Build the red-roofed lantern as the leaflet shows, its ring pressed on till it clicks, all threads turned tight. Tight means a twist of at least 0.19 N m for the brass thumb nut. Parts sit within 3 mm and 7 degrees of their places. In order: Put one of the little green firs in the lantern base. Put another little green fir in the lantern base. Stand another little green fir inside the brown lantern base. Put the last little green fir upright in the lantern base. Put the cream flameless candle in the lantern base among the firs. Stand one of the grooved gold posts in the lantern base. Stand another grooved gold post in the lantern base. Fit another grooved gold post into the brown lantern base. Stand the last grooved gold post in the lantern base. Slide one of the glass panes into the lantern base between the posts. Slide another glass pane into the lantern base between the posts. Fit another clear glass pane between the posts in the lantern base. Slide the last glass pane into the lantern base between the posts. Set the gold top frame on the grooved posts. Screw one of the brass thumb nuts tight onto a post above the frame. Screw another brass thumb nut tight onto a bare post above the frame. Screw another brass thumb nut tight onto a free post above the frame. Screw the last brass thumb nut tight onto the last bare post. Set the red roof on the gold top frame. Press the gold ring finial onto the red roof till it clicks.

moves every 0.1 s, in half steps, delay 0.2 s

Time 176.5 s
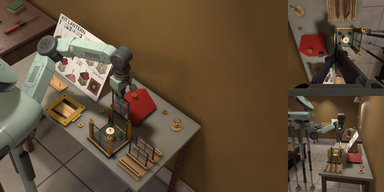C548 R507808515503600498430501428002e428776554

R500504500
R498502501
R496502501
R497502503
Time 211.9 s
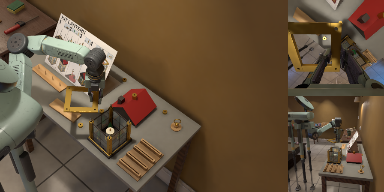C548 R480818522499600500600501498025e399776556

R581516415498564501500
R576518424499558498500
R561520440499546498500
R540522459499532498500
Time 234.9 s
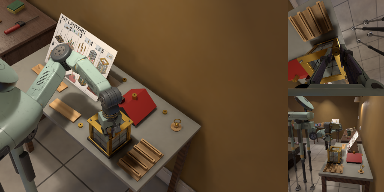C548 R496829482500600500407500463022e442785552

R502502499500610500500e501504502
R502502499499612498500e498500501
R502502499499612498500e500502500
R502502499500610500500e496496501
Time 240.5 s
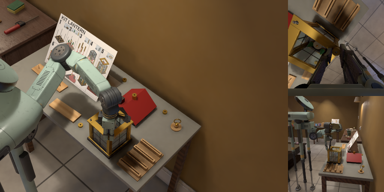C548 R497830483500600500479500402022e442785552

R502500499500610500500e500498500
R502500499500612500500e502502499
R502500499500610500500e500498500
R502500499500610500500e502502499
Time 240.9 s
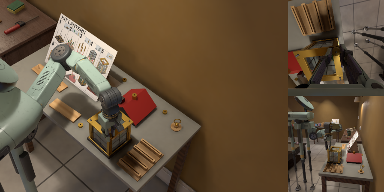C548 R497830482500600500416500446022e442785552

R502500499500610500500e499494498
R500500500500610500500e500502500
R500500500500612500500e500500500
R500500500500610500500e502502499
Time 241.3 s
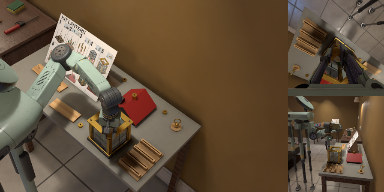C548 R497830482500600500402500521022e442785552

R500500500500612500500e498498501
R500500500500610500500e500502500
R500500500500612500500e500500500
R500500500500614500500e500500500
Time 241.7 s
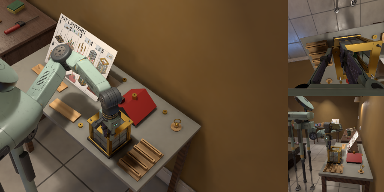C548 R497830482500600500446500584022e442786552

R500500500500610500500
R500500500500606500500
R500500500500568500500
R500500500500526500500
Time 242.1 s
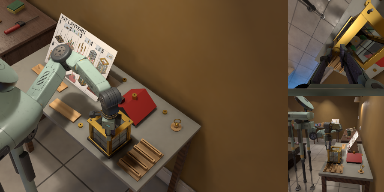C548 R496830482500600500522500598022e443787553

hold
hold
R500500500500488500510e489472498
R502500499500468500509e477448496
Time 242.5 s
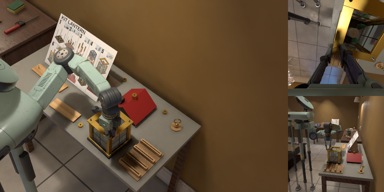C548 R496830482500600500550500587022e444791553

R502500499500432500500
R500500500500402500500
R500500500500388500500e483462494
R500500500500386500500
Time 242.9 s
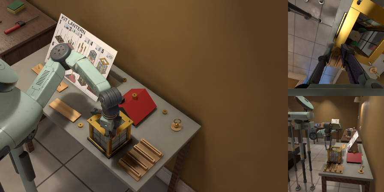C548 R497830482500600500528500596031e441783552

R500500500499384498500e490478495
R501498502499382498500e498498501
R500500500500384500500e504512505
R502500499500386500500e502500499
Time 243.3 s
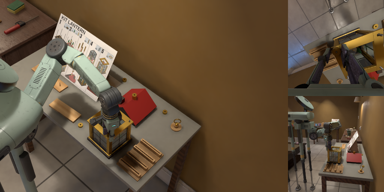C548 R497830482500600500450500587031e438776550

R500500500500384500500e499498498
R501500502500384500500e496492500
R501500502500382500500e501504502
R500500500500382500500e500500500
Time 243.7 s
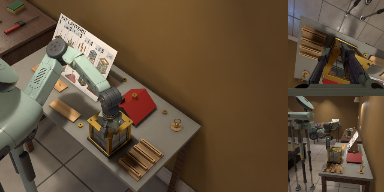C548 R497830482500600501403500523031e438776550

R500500500500384500500e501504502
R498500501500384500500e501504502
R500500500500384500500e498498501
R500500500500384500500e499496498
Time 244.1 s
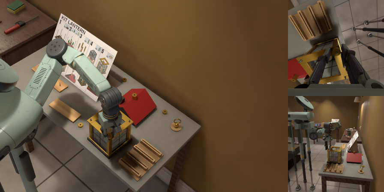C548 R497830482500600501418500443031e438776550

R500500500500384500500e496494500
R498500501500384500500e499504503
R498500501500384500500e498500501
R500500500500382500500e501504502
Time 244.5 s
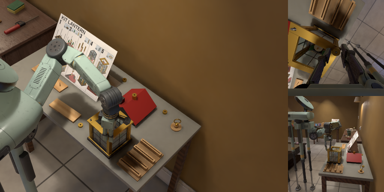C548 R497830482499600500485500401031e438776550

R499500498500382500500e503506501
R499500498500382500500e500500500
R500500500500386500500e500502500
R500500500500390500469e497496499
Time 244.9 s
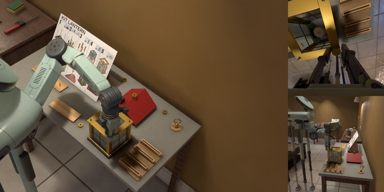C548 R497830482500600500563500423031e438777551

R500500500500422500500
R500500500500462500500
R500500500500488500500
R500500500500496500500
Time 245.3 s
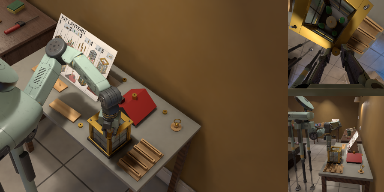C548 R496830482500600499599500483025e437775551

hold
hold
R500500500500544500500
R500500500500588500500
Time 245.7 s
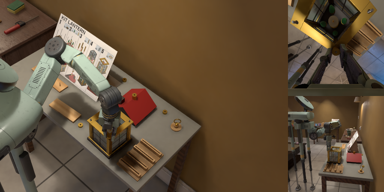C548 R496830482500600499599500489022e437774550

R501500502500612500500e524556512
R501500502500610500500
R501500502500612500500e518532502
R501500502500612500500e507514502
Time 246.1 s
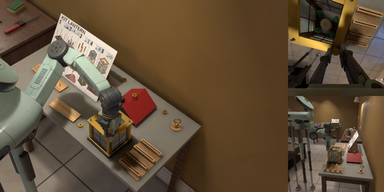C548 R496830482500600500583500444022e440781552

R501500502500610500500e500500500
R503500501500610500500e502500499
R503500501500610500500e499494498
R503500501500610500500e502502499
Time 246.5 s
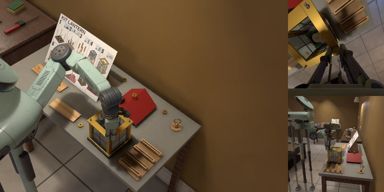C548 R496830482499600500517500402022e442785552

R503500501500612500500e500500500
R502500499500612500500e503504501
R502500499500610500500e498496501
R502500499500610500500e500500500
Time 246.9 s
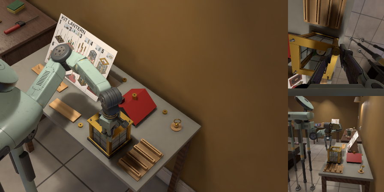C548 R496830482499600500443500418022e442785552

R502500499500610500500e498498501
R502500499500614500500e501502502
R502500499500612500500e498498501
R502500499500610500500e500500500
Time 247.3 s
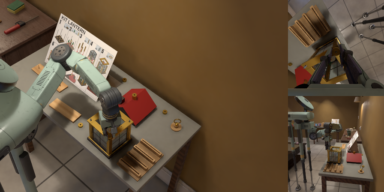C548 R497830482500600501402500482022e442785552

R501500497500610500500e498498501
R501500497500614500500e502500499
R501500497500612500500e500498500
R501500497500610500500e499502503
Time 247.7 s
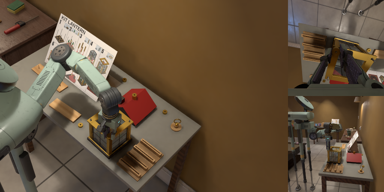C548 R497830482500600500418500557022e442785552

R499500498500610500500e498498501
R499500498500612500500e500502500
R499500498500612500500
R499500498500606500500
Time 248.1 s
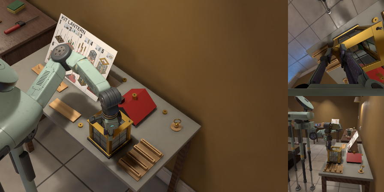C548 R497830482501600500483500599022e442786552

R499500498500568500500
hold
hold
hold
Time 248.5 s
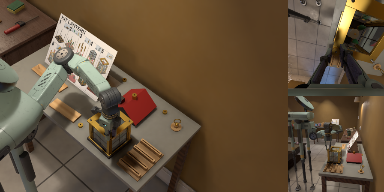C548 R497830482500600500548500587022e444791553

R500500500500486500510
R500500500500468500509
R500500500500434500500
R500500500500402500500
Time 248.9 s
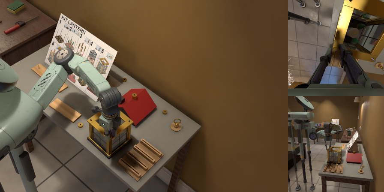C548 R497830482500600500548500588023e444791553

R500500500500386500500e476442492
R500500500500384500500
R502498499500382500500
R500500500500384500500e490476495
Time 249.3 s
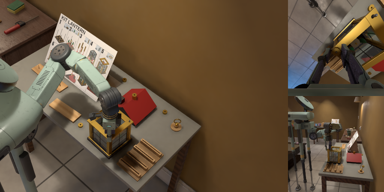C548 R497830482500600500490500599031e441783552

R501500502499384498500e496494500
R500500500499384498500e499504503
R500500500500384500500e503504501
R500500500498384501500e500500500
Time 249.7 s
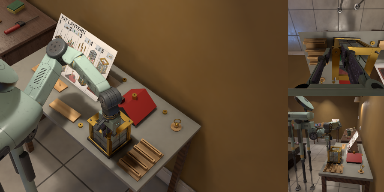C548 R497830482500600501419500559031e438776551

R501500502500384500500e503504501
R501500502500384500500e497494499
R500500500500382500500e500500500
R498500501500384500500e496496500
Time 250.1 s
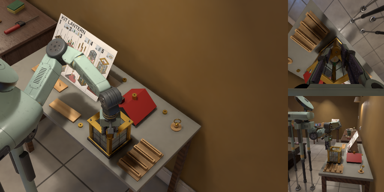C548 R497830482500600501402500481031e438776551

R500500500500384500500e500502500
R500500500500384500500e501504502
R500500500500382500500e500500500
R498500501500382500500e501506502
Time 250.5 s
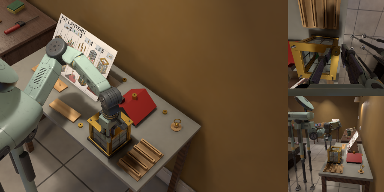C548 R497830483499600500447500415031e438776550

R498500501500382500500e498502501
R499500498500382500500e501504502
R499500498500384500500e497492499
R499500498500386500500e499496498
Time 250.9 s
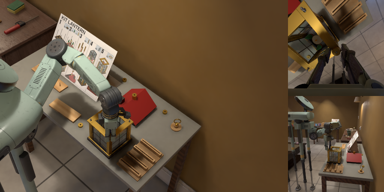C548 R496830483499600500528500404031e438777551

R500500500500382500500e500500500
R500500500500388500469e500500500
R500500500500422500500
R500500500500462500500
